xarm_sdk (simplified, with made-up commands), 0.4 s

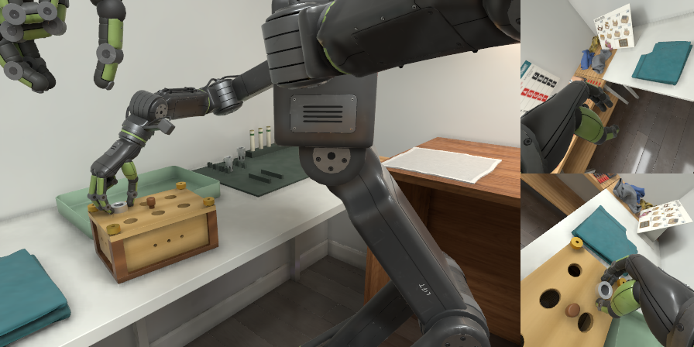R 453 94 881, 1 -1 -100, 55 84 0, 32, tips 15 22 124, 24 69 125, 6 69 125, -10 43 56, -22 41 51. L 204 480 1177, 1 0 -100, -94 -34 -1, 34, tips 15 -22 125, 24 -71 125, 6 -71 125, -10 -40 66, -21 -39 59. Base. Camera -26 768 1192, 22 -92 -31, -97 -22 -3
right.set_servo_cartesian([453.1, 93.9, 880.9, 179.8, 0.9, 147.0])
right.set_gripper_position(281)
right.move_thumb(15.1, 22.3, 124.4)
right.move_index(23.9, 68.9, 125.1)
right.move_middle(6.3, 69.1, 125.3)
right.move_ring(-10.0, 43.1, 56.2)
right.move_little(-21.7, 41.4, 51.2)
left.set_servo_cartesian([203.8, 479.8, 1176.9, -179.4, 0.0, -70.1])
left.set_gripper_position(301)
left.move_thumb(15.3, -22.2, 124.5)
left.move_index(23.5, -71.4, 125.0)
left.move_middle(5.9, -71.1, 125.0)
left.move_ring(-10.1, -40.2, 65.9)
left.move_little(-21.0, -39.3, 59.0)
base.move(0.0, 0.0, 0.0)

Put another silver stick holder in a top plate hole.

right.set_servo_cartesian([453.1, 93.3, 881.9, 179.7, 0.9, 146.9])
right.set_gripper_position(399)
right.move_thumb(15.1, 16.1, 124.4)
right.move_index(24.0, 76.0, 125.1)
right.move_middle(6.3, 76.8, 125.3)
right.move_ring(-9.9, 40.5, 63.8)
right.move_little(-21.7, 39.8, 55.9)
left.set_servo_cartesian([203.6, 479.5, 1177.1, -179.4, 0.0, -70.1])
left.set_gripper_position(298)
left.move_thumb(15.9, -22.7, 124.8)
left.move_index(23.5, -71.6, 125.0)
left.move_middle(5.7, -71.4, 124.6)
left.move_ring(-10.2, -40.4, 65.6)
left.move_little(-21.3, -39.3, 58.7)
base.move(-0.1, 0.0, 0.0)
